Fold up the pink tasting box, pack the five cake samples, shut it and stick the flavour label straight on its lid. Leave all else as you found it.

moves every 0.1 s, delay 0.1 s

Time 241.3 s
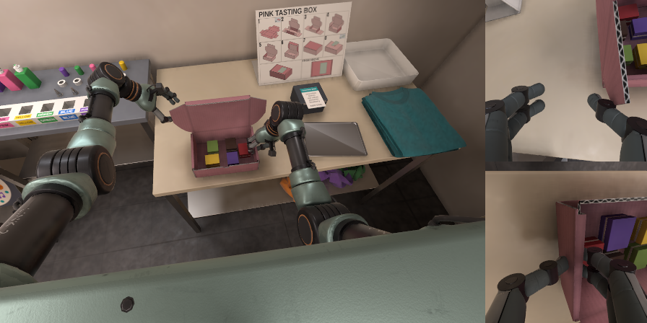C560 R512675362469595511406471484002t500496639i512514647m488515647e543622277 L437651388553580527511526404054t500536646i512465646m488465646e422595295

L514499480496500497500t500501500
L518500482494500497500
L522501486492500496500t500502500
L525502492490500494500
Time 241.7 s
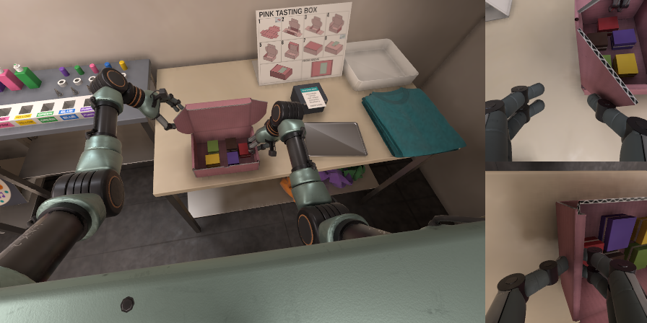C560 R513675362470595511405472484002t500496639i512514647m488515647e543622277 L443651380555580523511520403053t500535645i512465646m488465646e425604288

L527504499488499493500
L528504505488499494500t500504500
L527504510491499495500
L523503511494500497500
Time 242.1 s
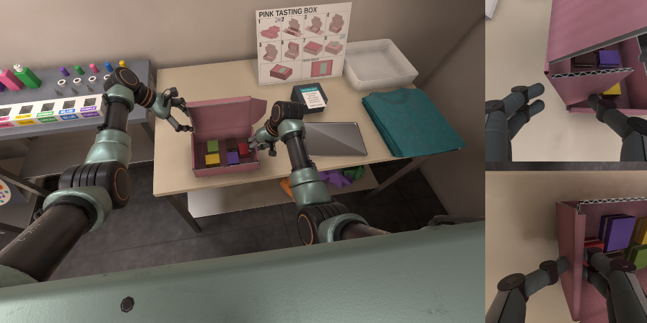C560 R513675362470595511405472484002t500496639i512514647m488515647e543622278 L453652378562578511513504401054t500537645i512465646m488465646e429599294

L514502508
hold
L500501501500499500500t500499500
hold
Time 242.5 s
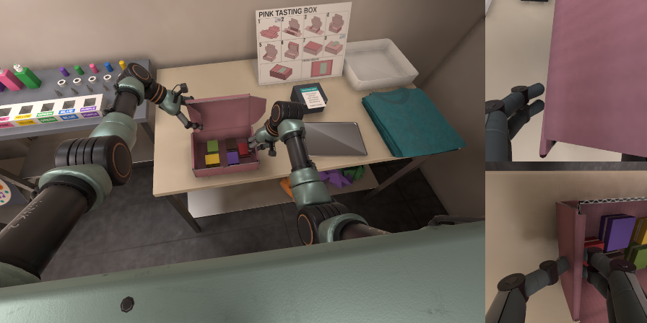C560 R512675362470595511406472484002t500496639i512514647m488515647e543622277 L460653380564577507513498401057t500539645i512465646m488465646e431590300

Lt500498500
hold
Lt500500501i500504500m500504500
Li500505500m500505500
L500500502500500499500
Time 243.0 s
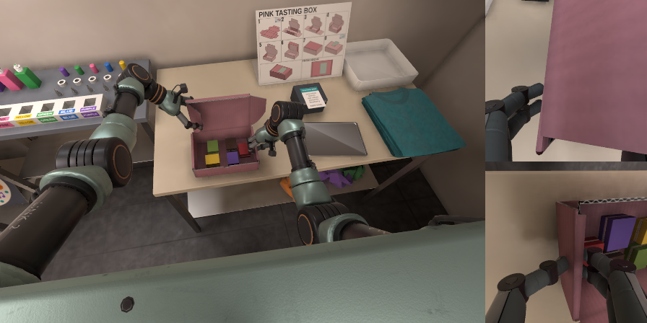C560 R512675362470595511406472484002t500496639i512514647m488515647e543622278 L459653380564577507513498401055t500539646i512466646m488466646e431591300

Li500505500m500505500
Lt500500499i500505500m500505500
Li500505500
L501501501i500505500m500505500
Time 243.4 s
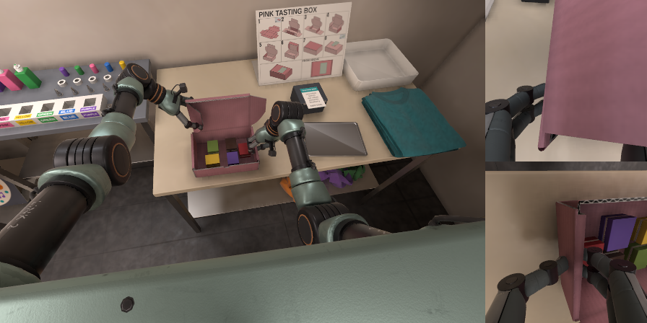C560 R512675362470595511406472484002t500496639i512514647m488515647e543622278 L459653380564576507513498401051t500540646i512472646m488472646e431590300

L501501501499500503500i500505500m500504500
L501500501499500506500i500505500m500504500
L501500501i500505500m500504500
Li500505500m500504500
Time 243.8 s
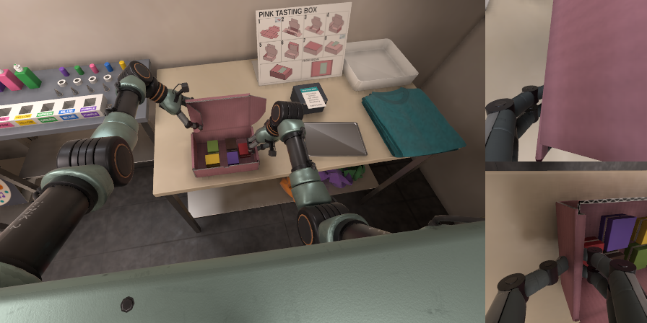C560 R512675362470595511406472484002t500496639i512514647m488515647e543622278 L460653380560579506513498401046t500540645i512478646m488477646e432590300

Li500505500m500504500
L500501501500500499500i500505500m500504500
Li500505500m500504500
Li500505500m500504500
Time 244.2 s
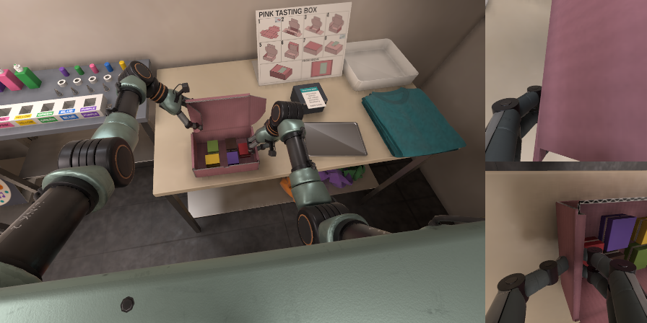C560 R512675362470595511406472484002t500496639i512514647m488515647e543622278 L459653380561579506513498401041t500540645i512483646m488481646e432591300

Li500505500m500504500
L501500501500500499500i500505500m500504500
Li500505500m500504500
L500501501i500501500m500504500
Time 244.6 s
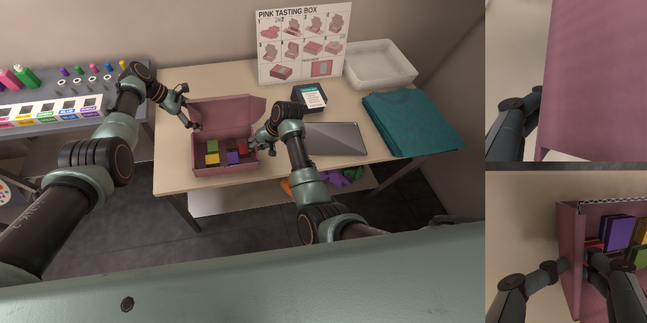C560 R512675362470595511406472484002t500496639i512514647m488515647e543622278 L460653380562579506513498401036t500540645i512488647m488486646e432591300

L500501501500499499500m500504500
Lm500504500
L500501501500500499500m500504500
Lm500505500
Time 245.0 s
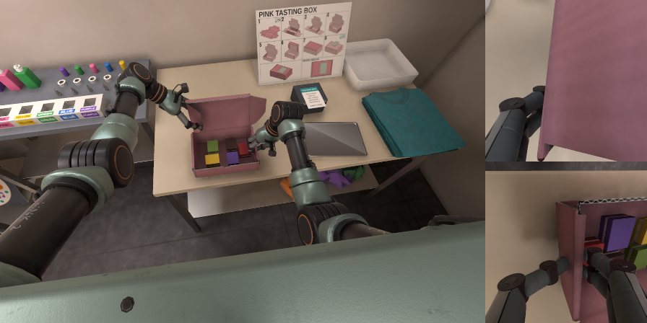C560 R512675362470595511406472484002t500496639i512514647m488515647e543622277 L460653380562578507514498401034t500540645i512488647m488490646e432591299

Lt500495500i500504499m500503499
L501500501500500499500t500482497i500512495m500511495
Lt500471493i500520490m500518490
Lt500471491i500521489m500520489
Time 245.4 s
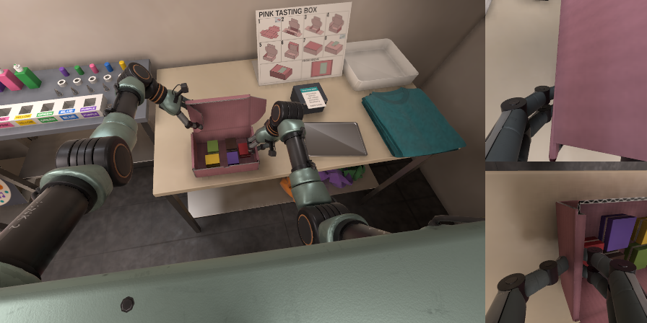C560 R512675362470595511406472484002t500496639i512514647m488515647e543622277 L460653380563577507513498401022t500533644i512493645m488494645e431590300

Lt500482495i500517493m500518492
L499500500500500499500t500492498i500511497m500513496
hold
Lt500488497i500512496m500513495
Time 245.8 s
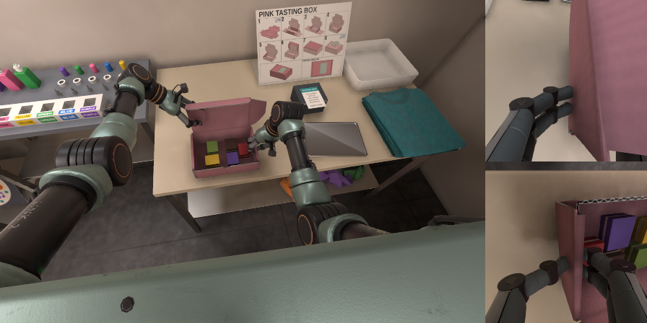C560 R512675362469595511406471484002t500496639i512514647m488515647e543622277 L460653380564577507513498401003t500522643i512502643m488502643e431590300

L501500500t500484494i500513494m500514492
Lt500481493i500514493m500516491
Lt500484494i500511494m500513493
L501500500500500498500t500495498i500504498m500504498
L500500500500500497500t500501500i500499500m500499500
L500500499500500500500t500502500i500498500m500498500
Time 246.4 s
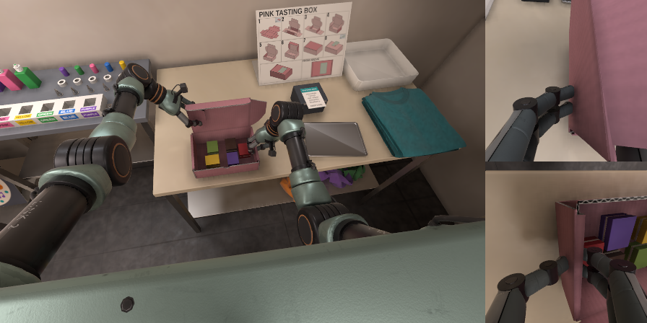C560 R512675362470595511406472484002t500496639i512514647m488515647e543622277 L460653380565576507513498401003t500523643i512503644m488503644e431590300

L498500498500500502500t500503500i500497500m500497500
L492500495502500500500t500504500i500496499m500496499
L483499492505500496500t500514501i500483500m500483500
L475498489508500498500t500525501i500465500m500464500
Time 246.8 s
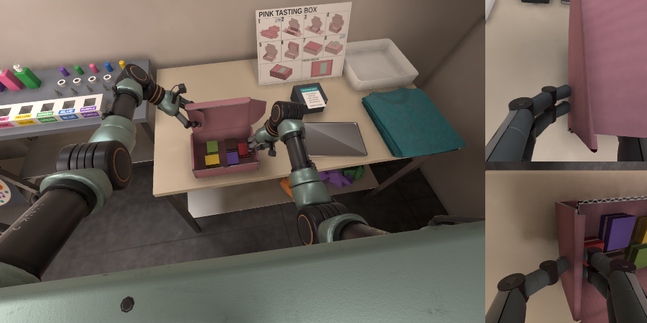C560 R512675362469595511406471484002t500496639i512514647m488515647e543622277 L458652379565576508513500401013t500528644i512498645m488498645e430593297

L471497488511500503500t500526500i500464499m500463499
L473497485513503507500t500511500i500473499m500476500
L476498480515508509500t500497500i500491500m500492500
L483501475517516512500t500490501i500501502m500501502
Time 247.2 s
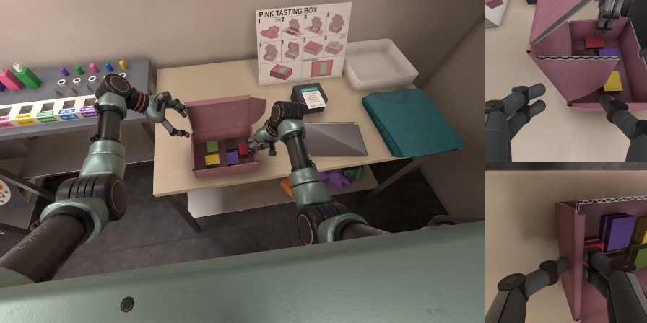C560 R512675362470595511406472484002t500496639i512514647m488515647e543622277 L447651374563575519511515402072t500552645i512463645m488464645e425607286

L491504470517524513500t500490501i500504502
L497506467517529514500t500492500m500502501
L499507466516530515500t500493500
L500508464517531516500
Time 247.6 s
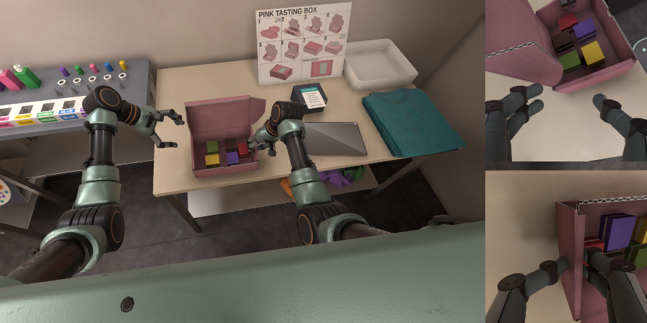C560 R512675362470595511406471484002t500496639i512514647m488515647e543622278 L442652362555581521477538410060t500541646i512464647m488464647e423616273

L500507465516531515500
L500506474511523511500
L500503490504510504500
L500501500501503501500
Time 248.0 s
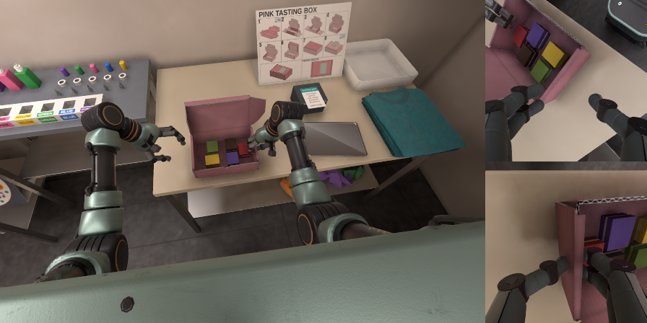C560 R512675362469595511406471484002t500496639i512514647m488515647e543622278 L441655348545587519437546438056t500537646i512465647m488464647e425623261

hold
hold
R500512496t500516492i500478490m500477490 L507504505503509505500t500498500i500502500m500502500
R500509496t500507497i500490496m500489496 L515508508506519511500t500490500i500505500m500510500
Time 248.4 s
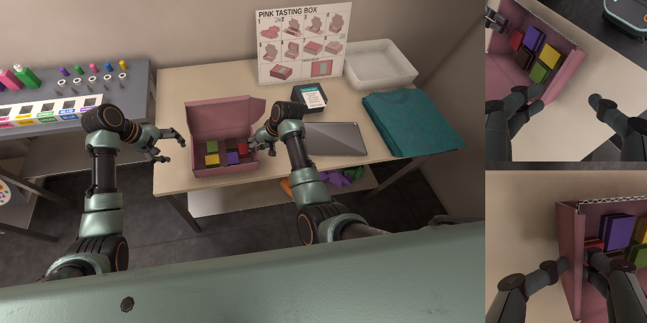C560 R512675362470595511406472484002t500496639i512514647m488515647e543622278 L441655348545587519435546440056t500537646i512465647m488464647e425623261

R501507496t500500499i500500501m500500501 L519510510508523514500t500490500i500505500m500505500
R501504495t500498500i500502500m500502500 L519509509508523515500t500495500i500505500m500505500
R501497495499500498500t500497501i500502500m500502500 L518508507509523515500t500496500i500505500m500504500
R500487496t500496501i500503499m500503499 L516507506509522514500t500498500i500505500m500504500
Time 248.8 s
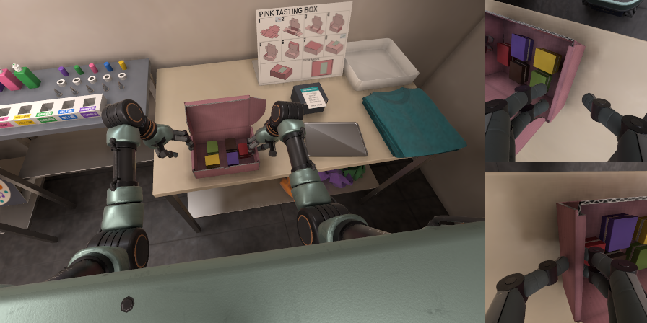C561 R513675360470595510405472484005t500495639i512517648m488517648e543622276 L448659350534593516413538467042t500528646i512469647m488470647e437622263

R502476498499501498500t500486503i500509499m500508499 L510504502505514509500t500493498i500504499m500504499
R504472500498503499500t500480504i500511499m500510499 L504501500502505503500t500499500i500503500m500502500
R510474503495511503500t500483504i500509500m500508500
R517481503492521508500t500489503i500504500
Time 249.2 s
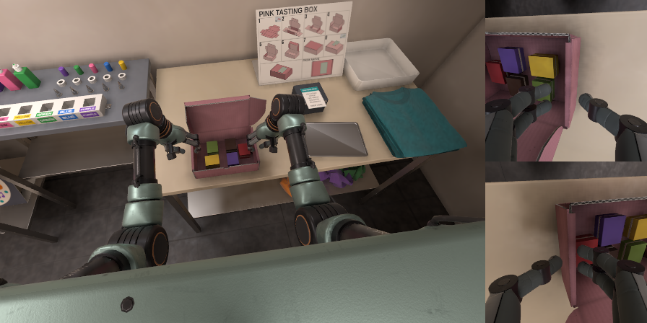C561 R513667360473596509404474486024t500483642i512524646m488524647e541622276 L452661352525595517404527489033t500524645i512474646m488474646e445622264

R523486503490529512500
R525488503489533515500t500497501 Lt500501500
R524487505488535516500
R519487509487534516500
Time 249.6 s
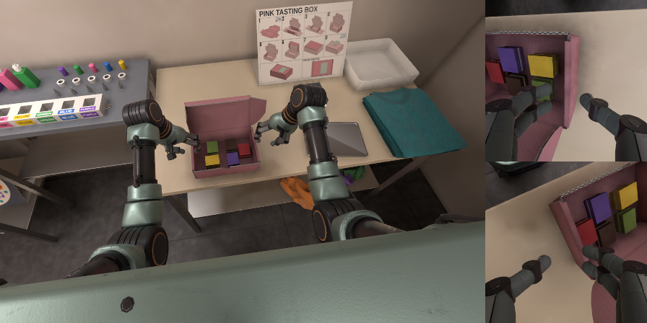C561 R522661361461592509412460527039t500472645i512528646m488528647e554622278 L452662352525595518404528489034t500526646i512475647m488475647e445622264

R515486514486533516500
R512485518486532517500
R509484522486531517500
R506485525487528515500
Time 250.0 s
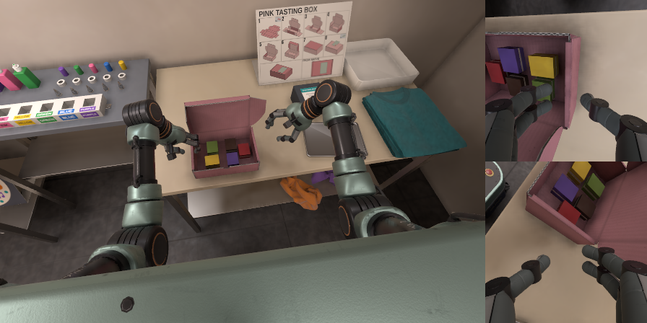C561 R528655367446583515447453571039t500471645i512528646m488528647e567620281 L452662352525595518404528489035t500527646i512475647m488475647e445622264

R502488530490522512500
R499492534493516509500
R495497538496509504500 L499499499
R493500541
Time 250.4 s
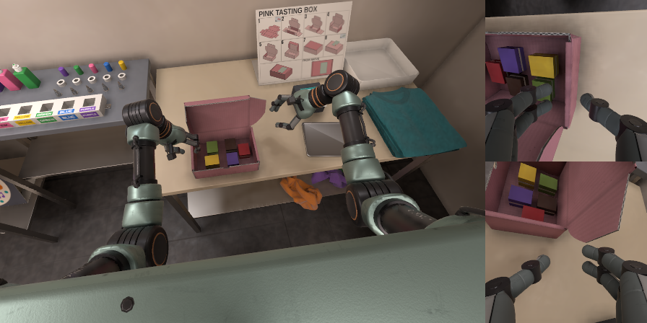C561 R529650380437575521482460590040t500471645i512528646m488528647e569615289 L452662352525595518404527489035t500527646i512475647m488475647e445622264

R492501540500501500500
R493501535
R495501526
R497500512
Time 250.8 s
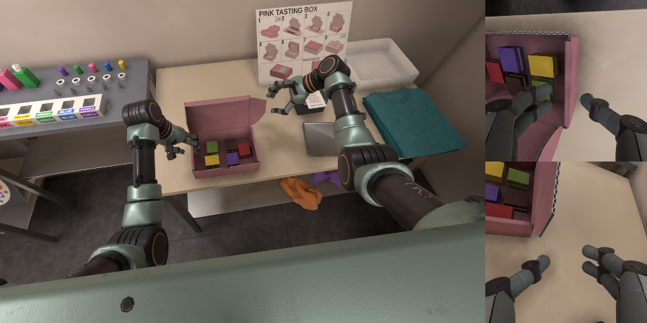C561 R527651397437574522486461591040t500471645i512528646m488528647e564602304 L452661352525595518404527489035t500527646i512475647m488475647e445622264

R500499502
hold
hold
hold
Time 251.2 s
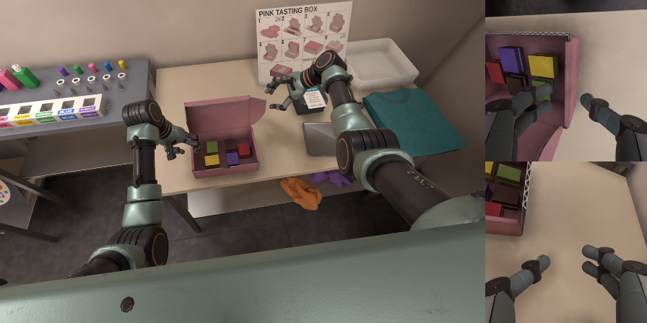C561 R526651401437574522486461591040t500471645i512528646m488528647e562598308 L452661352525595518404527489035t500527646i512475647m488475647e445622264

R499499499
L499499498
hold
hold
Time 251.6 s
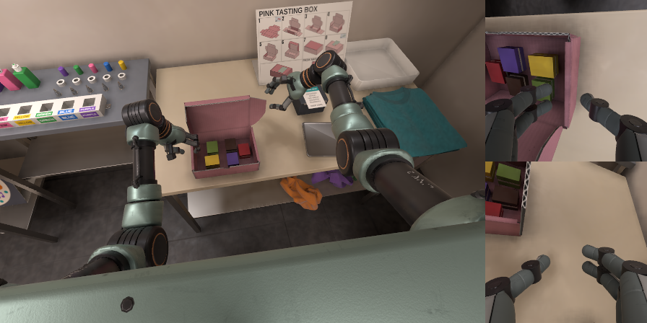C561 R526651401437575522486461591040t500471645i512528646m488528647e562598308 L452661352525595517404527489035t500527646i512475647m488475647e445622264

hold
hold
L501512501t500499500i500501500m500501500
L503524502500501500500t500492498i500506499m500506499
L503527502t500497500i500503500m500503500
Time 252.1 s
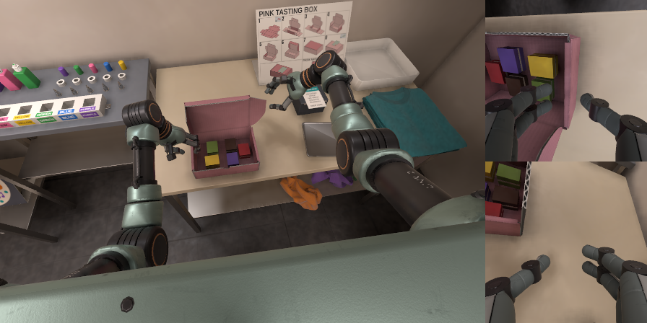C561 R526651401437574522486461591040t500471645i512528646m488528647e562598308 L452662352525595518404528489035t500527646i512475647m488475647e445622263

L503520502t500491497i500507498m500507498
L501510500t500501500i500500501m500500501
L500503499t500501500i500499500m500499500
Lt500504502
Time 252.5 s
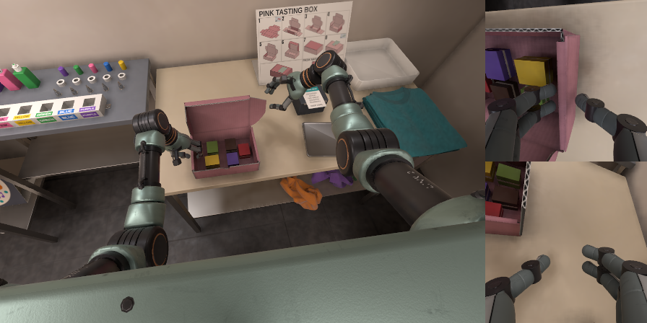C561 R526651401437575522486461591040t500471645i512528646m488528647e562598308 L453672353526595517404528490022t500519644i512480646m488480646e445622263

Li500499500m500499500
L500499499
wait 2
L500498499
hold
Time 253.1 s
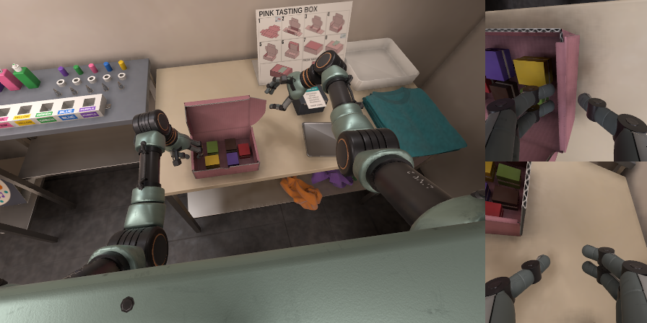C561 R526651401437574522486461591040t500471645i512528646m488528647e562598308 L453672353525595517404527490029t500524646i512478646m488478646e445622263

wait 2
Lt500494500i500505500m500505500
hold
Lt500494500
Lt500494500i500505500m500505500
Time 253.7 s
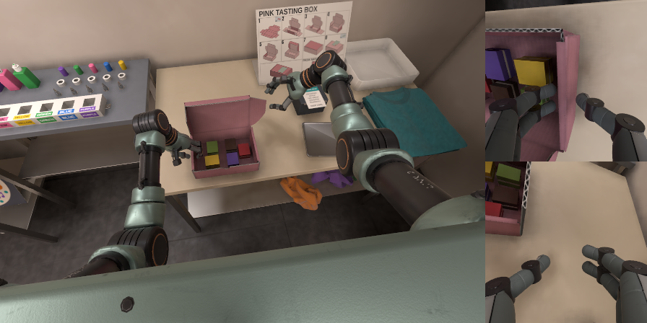C561 R526651401437574522486461591040t500471645i512528646m488528647e562598308 L453672353526595517404527490024t500521646i512480647m488480647e445622263

Lt500494500i500505500m500505500
Lt500494500i500505500
Lt500494500i500505500m500505500
Lt500500499i500505500m500505500
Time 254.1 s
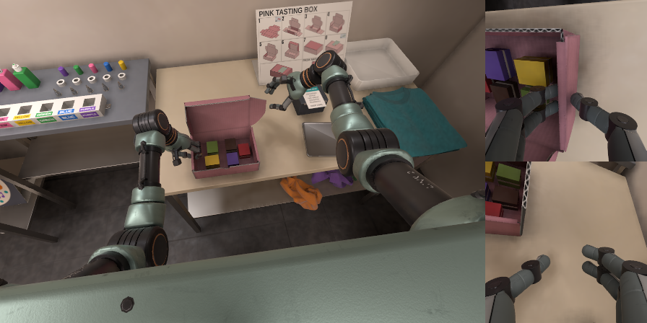C561 R526651401437574522486461591040t500471645i512528646m488528647e562598308 L453672353525595517404527490010t500514646i512486647m488486647e445622263

Li500501500m500505500
Lt500492497i500505498m500504498
Lt500480491i500512494m500511494
Lt500471484i500519490m500518490
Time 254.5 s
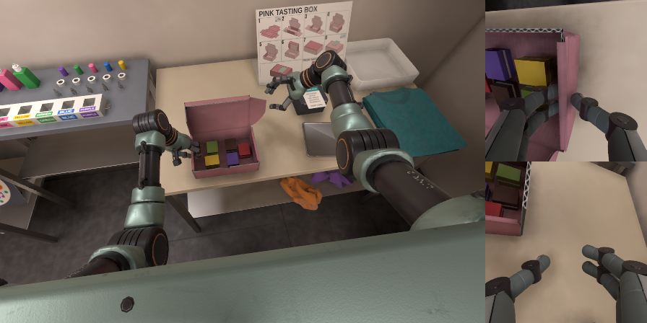C561 R526651401437574522486461591040t500471645i512528646m488528647e562598308 L453672353526595517404527490008t500514646i512488647m488489647e445622263

Lt500471483i500521489m500521489
hold
Lt500473484i500522489
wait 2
L501500499
L500503499
L500505498
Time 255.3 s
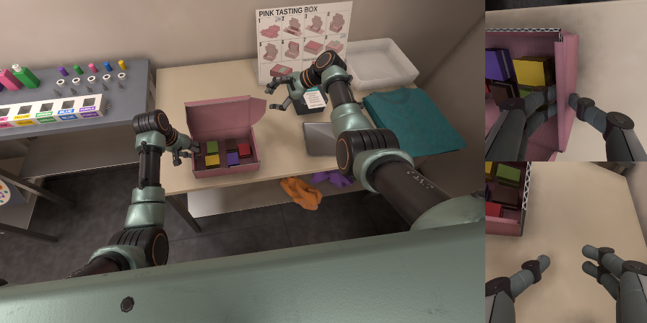C561 R526651401437575522486461591040t500471645i512528646m488528647e562598308 L453672353525595517404527490004t500510645i512489646m488489646e446622263

L500508498
L500509498
hold
Lt500475486m500522489
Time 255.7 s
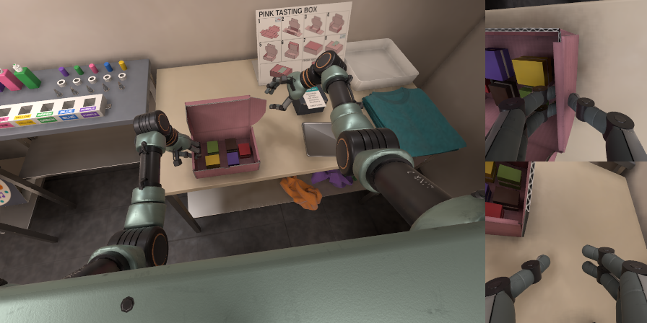C560 R526651401437574523486461591040t500471645i512528646m488528647e562598309 L453673354525595518404528490003t500509644i512489646m488489646e445622264

hold
hold
R486500499494500501500t500492500i500508500m500508500 L500510498t500474485i500522490m500521490
R474500497489500501500 L500511498
R475498491490499500500 L500513498
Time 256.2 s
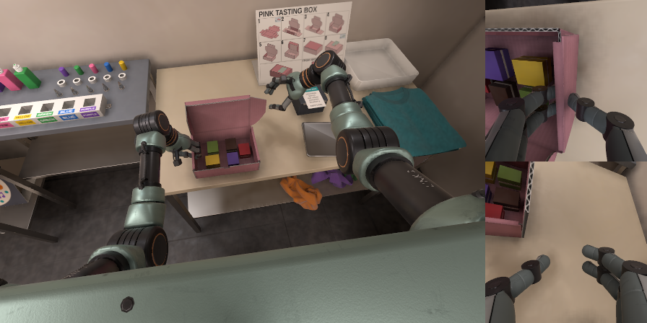C560 R524651401437575520486463592042t500470645i512529646m488529647e560596311 L453673354525595518404527490003t500509644i512488646m488489646e445622265

R486499484494500500500 L500515498
R494500478496500501500m500501500 L500515498
R495500476496500501500 L501515498
R492500476495500501500 L502516498
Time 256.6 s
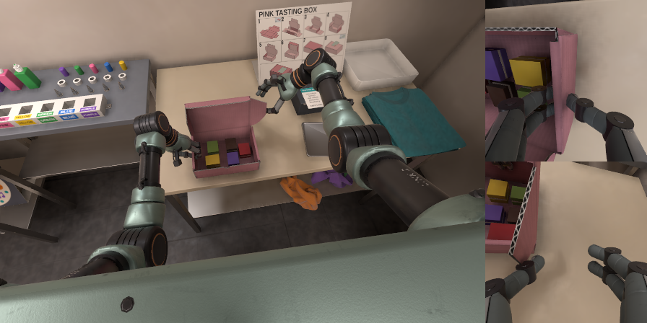C560 R518650396436576512486473595054t500464645i512535646m488535647e558598310 L453674355525595519404528490003t500507643i512487646m488487646e445622265

R487500477493499501500
R482501481491499502500t500498500 L502516498
R479503485489500503500 L502517498
R474504490487500503500
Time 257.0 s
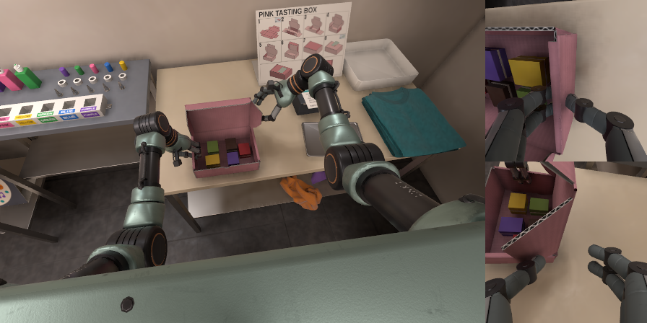C560 R513651386435576505485481597053t500465645i512535646m488535647e556604305 L453674355526595519404528490002t500506642i512487647m488487646e444622265

R472504497487500502500t500496501
R472503503490500498500 L502516498
R475503505494500495500
R483501504497500496500 L502517498
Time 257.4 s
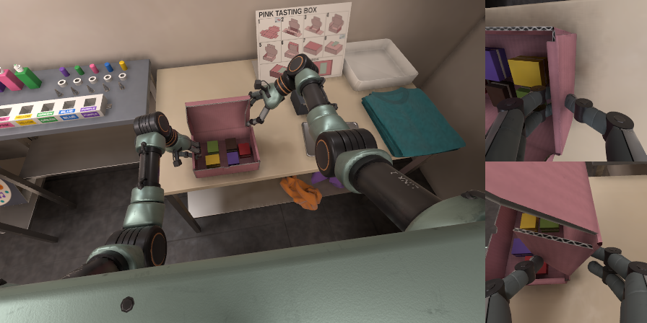C560 R503652384434574492486498599056t500462646i512535646m488535647e550596311 L452674355526595519404528490002t500505641i512486647m488486646e444622266

hold
R500501502500500499500
Rt500501500
hold
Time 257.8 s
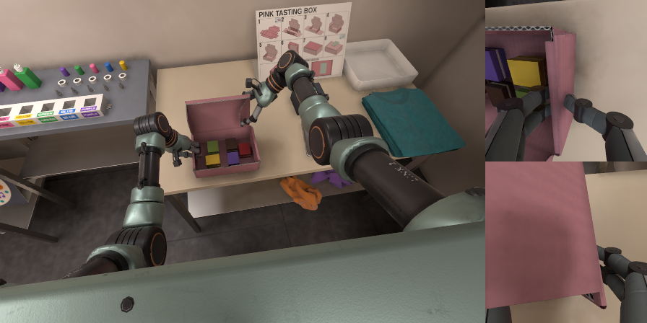C560 R499652384436577490485501599057t500461646i512535646m488535647e547592314 L452674355526595519404528490002t500504641i512486647m488485646e444622266

Rt500502500
L503517498
Rt500500499i500495500m500495500
hold
R500501502500501501500m500495500
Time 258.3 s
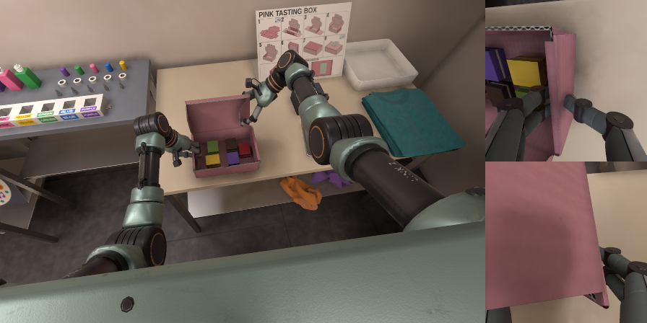C560 R499652384437577490485501599055t500461646i512534646m488534647e547592314 L452674355526595519404528490002t500504641i512485647m488485646e444622266

Ri500495500m500495500
R500501502i500495500m500495500
Ri500495500m500495500
R500501502500500501500i500495500m500495500
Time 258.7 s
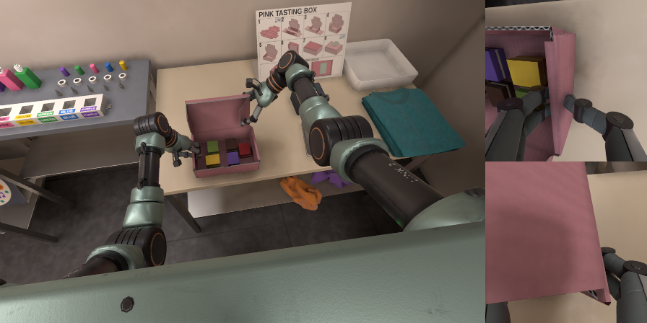C560 R499652384436576491486500599050t500461645i512528646m488528647e547592314 L452675355526595519404528490002t500504641i512485647m488485646e444622266

Ri500495500m500495500
R500502502499500501500i500495500m500495500
Ri500495500m500495500
R499501503502500501500i500495500m500495500
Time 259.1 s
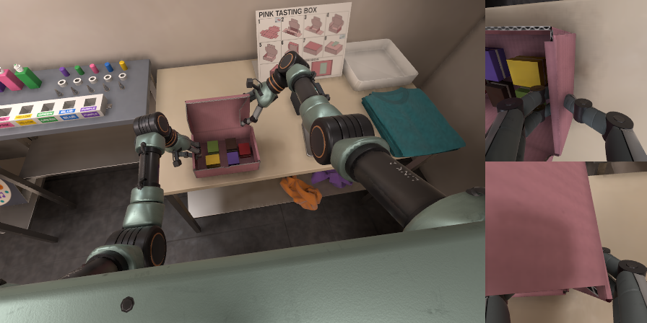C560 R499652384435575490486501599045t500461645i512522646m488522647e547591314 L452675355526595519404528490002t500504641i512485647m488485646e444622266

R499501502506500501500i500495500m500495500
R500502501506500502500i500495500m500495500
Rt500500501i500495500m500495500
R500501502501500501500i500495500m500495500
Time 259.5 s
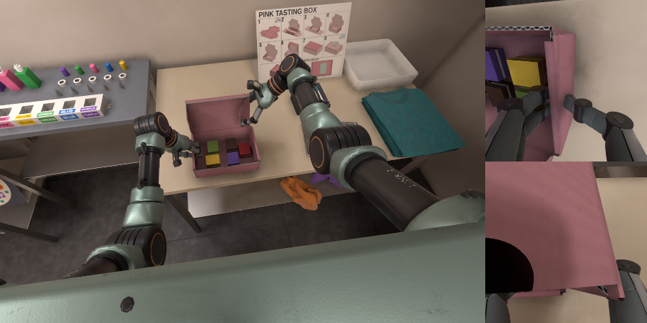C560 R499652385433574495485494599040t500460645i512517647m488517647e548596311 L452675355526595519405528491002t500504641i512485647m488485646e444622266

Ri500500499m500495500
R500502502500500501500i500501500m500494500
Rm500494500
Rt500505499i500497499m500496498
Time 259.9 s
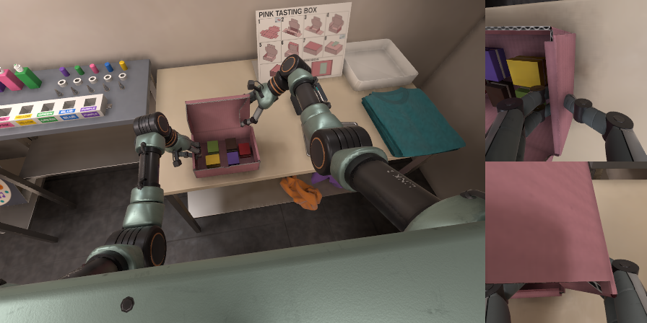C560 R499652385433574495485493599038t500459646i512516646m488512647e548597311 L452675355526595519405528490002t500504641i512485647m488485646e444622266

Rt500518497i500488496m500489495
R499502502499501501500t500529492i500480491m500482490
Rt500530491i500480491m500479489
R501501502500500501500t500518494i500484494m500480491
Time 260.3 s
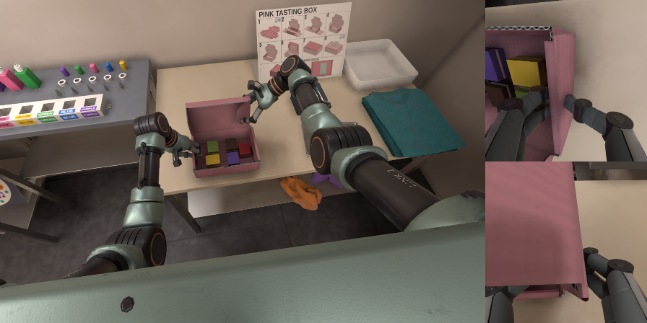C560 R498653385432573495486494599012t500476643i512506643m488504644e548596311 L453675355526595519405528491002t500504640i512485647m488485646e444622266

Rt500507499i500490498m500486496
Lt500480490i500525488
R500500501499500501500t500511497i500490496m500486494
Rt500515494i500489495m500485492
